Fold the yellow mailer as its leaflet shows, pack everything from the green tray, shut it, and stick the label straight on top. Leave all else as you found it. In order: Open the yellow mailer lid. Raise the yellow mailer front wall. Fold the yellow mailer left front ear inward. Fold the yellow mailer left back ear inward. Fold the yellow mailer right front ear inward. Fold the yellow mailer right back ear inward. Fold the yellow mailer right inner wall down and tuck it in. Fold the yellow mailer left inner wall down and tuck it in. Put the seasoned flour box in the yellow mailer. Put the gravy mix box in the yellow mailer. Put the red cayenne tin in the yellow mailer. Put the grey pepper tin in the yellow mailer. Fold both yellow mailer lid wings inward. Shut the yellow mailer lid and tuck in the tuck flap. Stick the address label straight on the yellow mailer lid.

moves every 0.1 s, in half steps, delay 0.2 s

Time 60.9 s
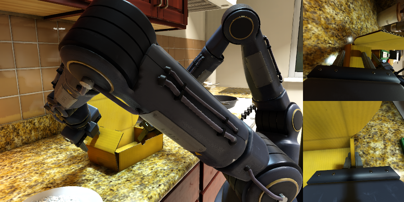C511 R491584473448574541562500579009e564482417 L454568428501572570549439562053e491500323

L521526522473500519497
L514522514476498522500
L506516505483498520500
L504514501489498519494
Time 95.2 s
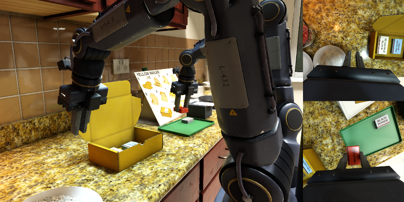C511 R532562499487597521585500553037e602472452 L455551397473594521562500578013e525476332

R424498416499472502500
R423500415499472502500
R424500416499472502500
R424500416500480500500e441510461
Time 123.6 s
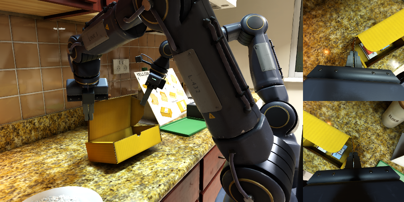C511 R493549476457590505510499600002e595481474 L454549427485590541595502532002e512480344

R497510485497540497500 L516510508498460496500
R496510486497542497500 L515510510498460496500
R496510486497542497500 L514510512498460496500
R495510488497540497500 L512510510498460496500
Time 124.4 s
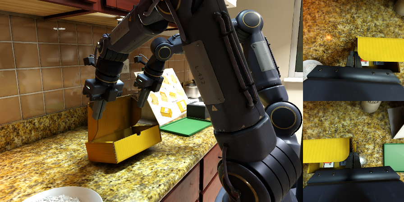C511 R491550470464589527561500579002e587479466 L459550430465589528563500577002e519477349

R523524485522502526500 L520522483521498528500
R519524490521502525500 L517524486519500524500
R518522491518502523500 L516520487516500521500
R515520492516502521500 L515518489516498518500
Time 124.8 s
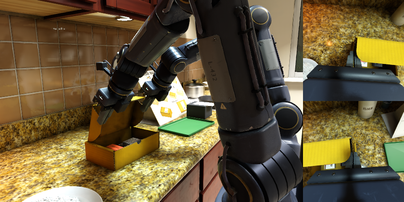C511 R494553467451577541564501577002e592476462 L463553427449577539560500580002e526474342

R514518493515502520500 L513516490514498517500
R514516493514502517500e480502499 L512516489514498517500
R514516493514502517500 L512518489514498517500
R512520495516502521500 L510520491516498521500e473506511
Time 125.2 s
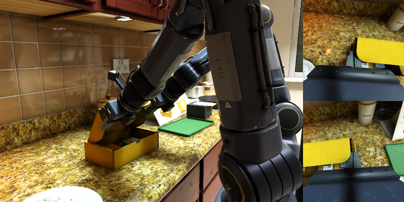C511 R497557465440563549564501577002e592475459 L465557425438563547560499580002e529473341

R512522495521502525500 L510524491519500524500e459512521
R514524493523502529500e425518493 L510526491522500526500e448514540
R512526492524502530500 L509526492524498528500e436522564
R508522494518500525500 L509522495519498521500e440524559
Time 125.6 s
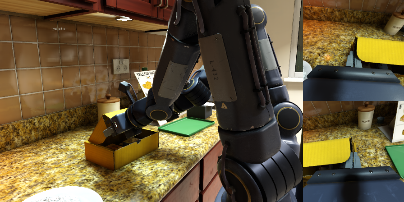C511 R499561463432548556564501577002e584476458 L468561424430547553560499580002e525475343

L505512497509500510500e467516530
L504500498503500503500
L504498498
R503498500 L503500500500500500511
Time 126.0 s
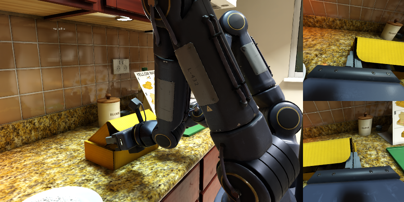C511 R500566462426530560564502577002e570481456 L469566423424530558560498580002e514478353

L501500498500500500500
hold
hold
hold
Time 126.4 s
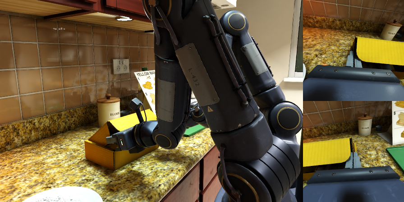C511 R500565462426530560564502577002e570481456 L469565423424529559561498579002e515478353

hold
hold
L508496496
L516494490
L535486474
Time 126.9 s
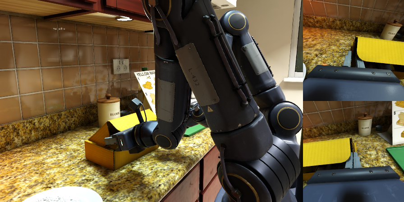C511 R500565462426530560564502577002e571481456 L469565423424529558560498580013e515478353

L555478459
L543464458499502492500
L509452471494504479500
L486444483493506471497
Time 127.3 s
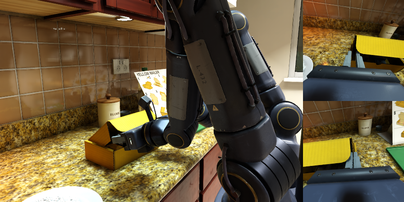C511 R500565462426530560564502577002e571481456 L477562417425530559561497579013e519476347

L485450493493506474500
L488458495495506478500
L490464499497506479495
L490468509497506482500
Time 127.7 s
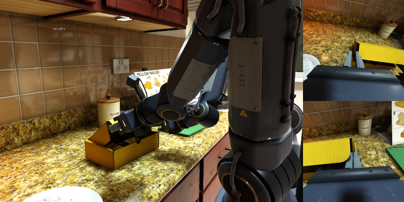C511 R500565462426530560564502577002e571481456 L475552413433545559562490578010e535475324

L493476520497504485500
L494484526497504485500
L492486525496504483500
L493486530496504483495
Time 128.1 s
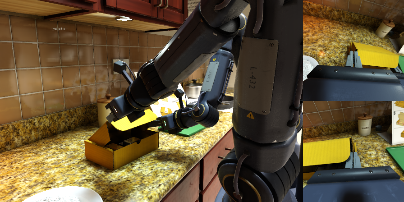C511 R500565462426530560564502577002e571481456 L472546416441554560563484576002e539476320

L495488540494506479500
L496494546494506476500
L495494553495506472500
L493492562493508468500
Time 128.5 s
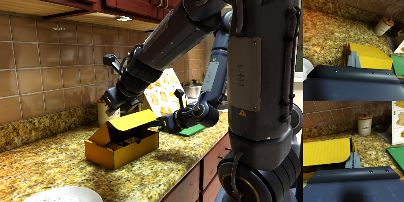C511 R500566462426530560564502577002e571481456 L470544423452564560563478574000e535475325

L492494569493510465500
L495500571493510465500
L500518562494508466500
R503498500502500501511 L505538551494508464500
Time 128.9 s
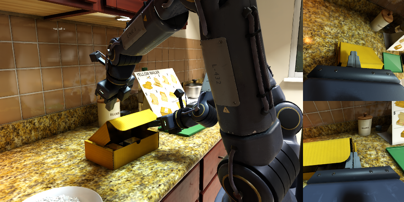C511 R500566462426530560564502577002e571481456 L468543436471576559561467572000e526475336

L510560535496506473500
L514570524497504487500
R508496494 L514556514
R516494487 L509530505
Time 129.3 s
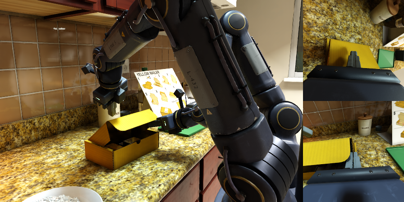C511 R500566462426530560564502577002e571481456 L469552446491582556556458571000e514479348

R533486473
R551478457
R554474454492500501500 L503502500
R537474458477496502487
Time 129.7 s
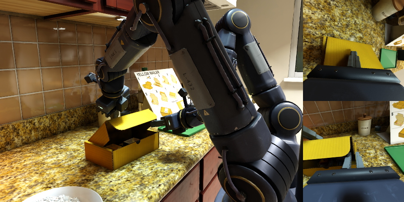C511 R505564458426529560564502577013e572480455 L470558447491582556557458571000e511480351

R516478462467494502500 L502504501
R501484462464492499500 L499510502
R488490459464492499500 L499514502
R479496459463492501500 L499516502
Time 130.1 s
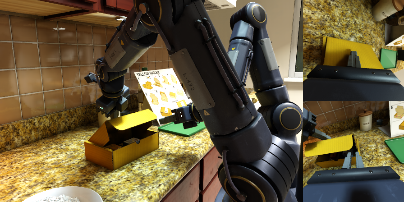C511 R511559450424538553561515577012e585475455 L470558447491582556557458571000e511480351

R475500458465492502500 L499512502
R475500461465492502500 L500508500
R475498458465492502500
R475498461466492500500
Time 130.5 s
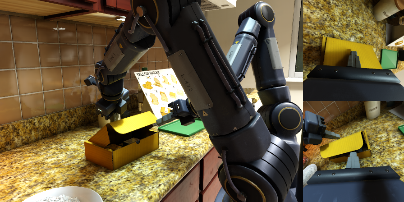C511 R507559441422549538557535574000e592474457 L469560448491582556556458571000e510481352

R482498469474494500500
R493498486487496500500
hold
hold
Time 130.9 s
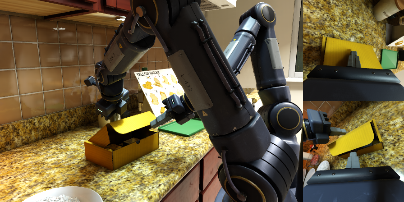C511 R502559435420556523554549568000e594475459 L469560448491582556556458571000e510481352

R500500500500500500500
R495504503500502500500 L504506498500502500500
R488508508500504500500 L506510499500504500500
R483512514500504500500 L506512499
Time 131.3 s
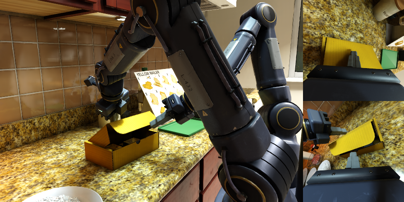C511 R502559435420556523554550568000e595475459 L469560448491582556557458571000e510481352

R479518519 L506510499
R481522520 L504508498
R482522516
R482516516
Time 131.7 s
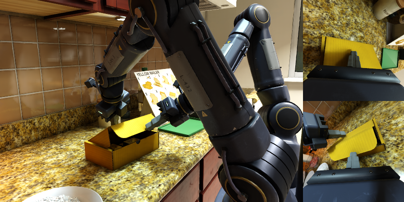C511 R498562438421556524555550567000e590476460 L470562448492582557558457570000e509481352

R480514517
R483508517 L503504500
R486504514 L504506498
R491502511 L505508497
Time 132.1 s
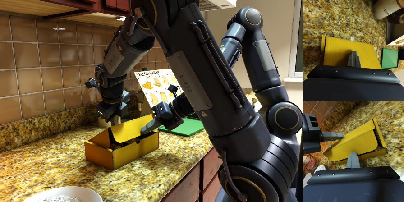C511 R494565441421556524555550567000e584477461 L470562448492582557558457570000e509481352

R497502503 L507510495
R503504500 L509514495
R505504497 L509516495
R507500495 L509516495
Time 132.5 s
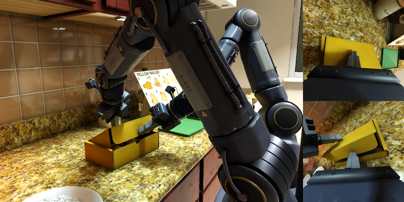C511 R492566443421556524555550567000e583478462 L470562448492582557558457570000e509481352

R508498494 L509516495
L507512495
hold
hold
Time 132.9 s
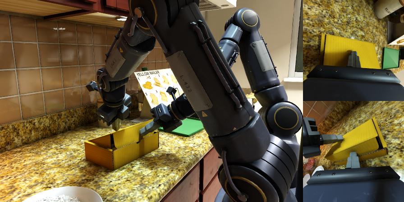C511 R493567442421556524555550567000e582478462 L471564447492582557558457570000e509481352

R513490490 L505510497
R527484481 L507514495
R540480471500498500500 L507516495
R542482468 L507516495
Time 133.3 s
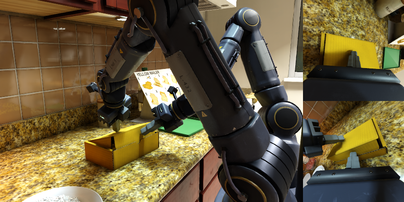C511 R495566441421556524555550567000e583478462 L471565447492582557558457570000e509481352

R530488476 L507516495
L507516495
L505516497
L505516497
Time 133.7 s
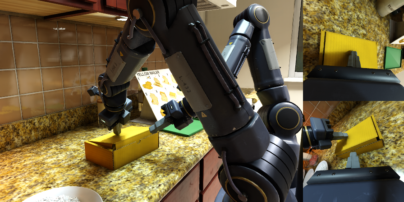C511 R501563436420556524555550567000e589476460 L472568446492582557558457570000e508482352

L505514497
L505512497
hold
hold
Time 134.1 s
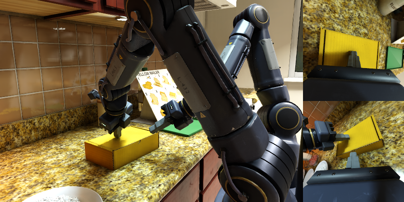C511 R501563436420556524555550567000e589476460 L472571446492582557558457570000e507482353

L504492498
L500476500
L491454508
L483442514
L488458511
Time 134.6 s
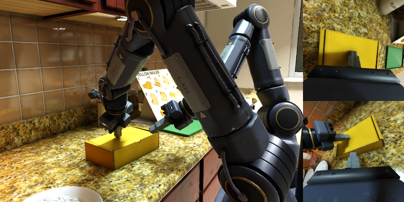C511 R501563436420556524555550567000e589476460 L472569446492582556558458570000e508482352

L496484505
hold
hold
B499500500
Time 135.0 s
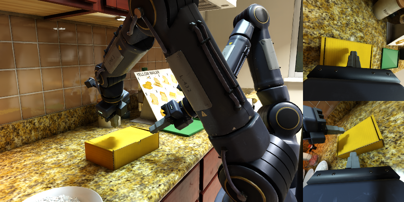C511 R501563436420556524555550567000e589476460 L470562448492582556558458570000e509481352

L501498498 B491500500
B477500500
B461500500
B449500501
B442500501
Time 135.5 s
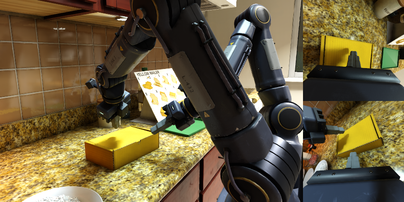C511 R504564434421556523555550567000e593476457 L472562447492582556557458570000e512481350

B445500501
L497502503500498500500 B452500500
B465500500
B480500500
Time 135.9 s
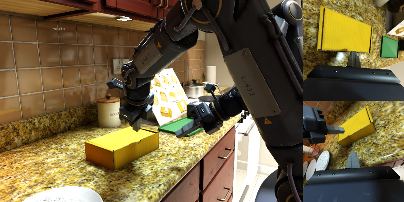C511 R524563421420556523555550567000e611476446 L492561434492582557558458570000e531481338

hold
hold
hold
hold
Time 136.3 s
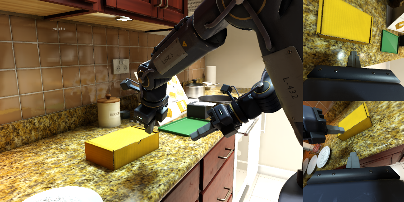C511 R532563416420556523555550567000e619476440 L500561429491582557557458570000e539481333

hold
hold
hold
R522492542493504505500 L489466494493500502500
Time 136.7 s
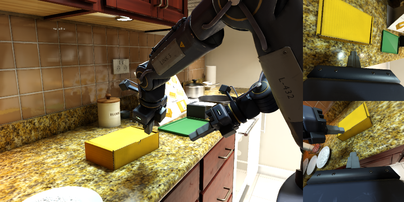C511 R531563416420556523555550567000e619476441 L499562429491582556557458570000e539481333

R543484583485508508510 L473436488485502506510
R560480607481512510500 L451438480481502507500
R556482599482510509500 L436468473482502506500
R534490559489506507500 L451490478489500504500
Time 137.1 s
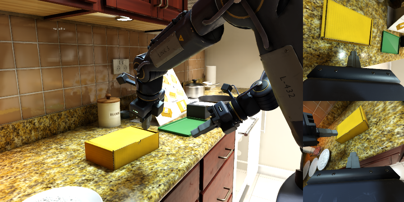C511 R535562424419555523555554563000e628475443 L497555428490585553558462572000e541480333

R513496521 L479496491
Re501504508
R501498498
Re500504513
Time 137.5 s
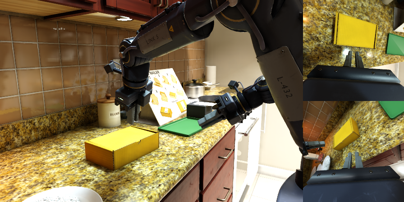C511 R542560438418553522555562556010e645475441 L488551424488588545559470575010e539481336

R501496498500500500500
Re497504516
R501498496
Re497508519
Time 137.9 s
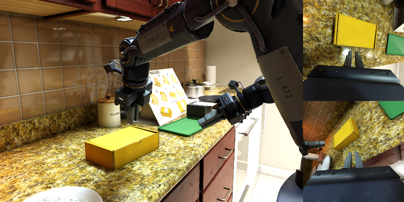C511 R542560438418553523555562555010e645476443 L488551424488588545559470575010e539481336

Re499510520
Re498510524
Re497510526 L501498498
Re496514533
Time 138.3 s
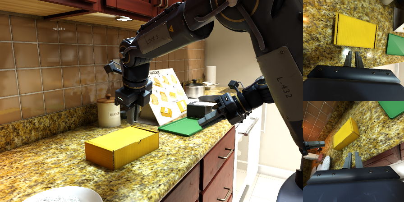C511 R542560438418553522555562555010e645477447 L488551424488588545559470575010e539481336

Re495520540
Re495526550
Re493534559
Re489542566
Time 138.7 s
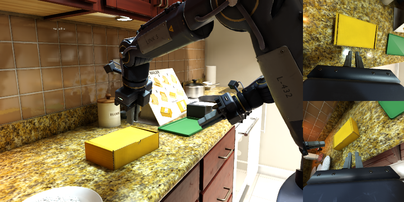C511 R542559438418553522555562555010e645480453 L487551424488588545559470575010e539481336

Re485548571
Re480558577
Re476564576
R501500498500500500514e473570574 L501498498500500500520
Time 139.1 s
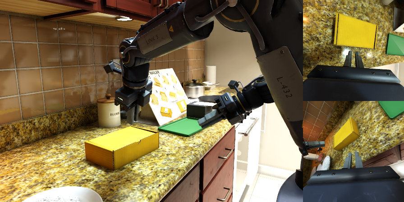C511 R542559438418553522555562556010e643487466 L488551424488588545559470575010e539481336

R512496517496502502500e505582572 L484498492496502502500
R527490551491506505500e562600570 L458498481492502504500
R541486579486508507529e611608551 L436498473486502504500
R550484593484510510500 L425498469482502506500
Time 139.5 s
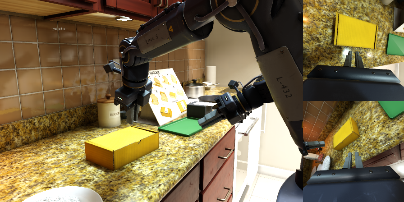C511 R543559439418553522555563555010e640502481 L486551424488589545560471575010e539482336

R553482599483510512527 L417498465481502507500
R553480602483512512500 L416498464482502509500
R555480606483512512515 L420498465484502507500
R552484603484512510500 L451498478
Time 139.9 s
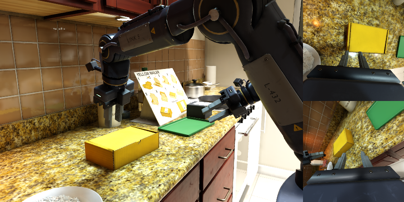C511 R552556457416551521554572544053e666524487 L472551418485593534562482576030e533486341

R552486603482510509508
R551488605481510510500
R550492606483512512500
R547498606484512510500e525570482
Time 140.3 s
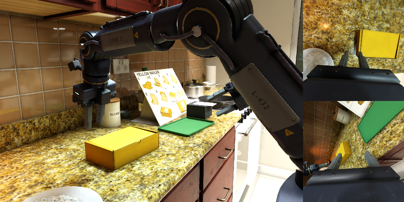C511 R563553479415547522552580529075e689541478 L460551414483595528563489577030e528490344

R545502605482510509500e513566490
R545504608481510510500e504562495
R542504605481512510500e497550500
R541508607482512509500
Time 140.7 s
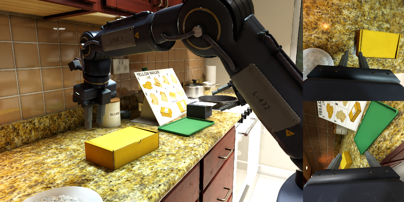C511 R573552502413544522547587514075e695555474 L461551414482594528563489577030e528490344

R541508607482512509500
R543508608484512510500e481530513
R543506608483512512500e473530519
R541506610481512510500e470520524
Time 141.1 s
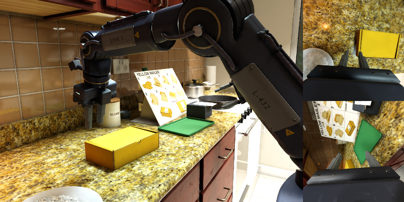C511 R581554525412541523541591499075e694564474 L461551414482594528563489577030e528490344

R543506608482510509500e467508527
R543506608489508507500e463504529
R537506596493506505500e460496532
R522504558e472498521
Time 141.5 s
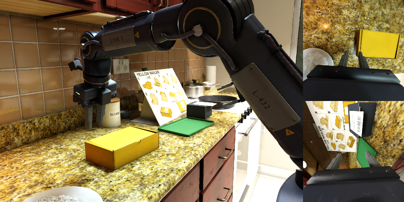C511 R590556547411537525534593484075e688569479 L461551414482594528563489577030e528490344

R509498520e491494508
Re500498500
hold
hold
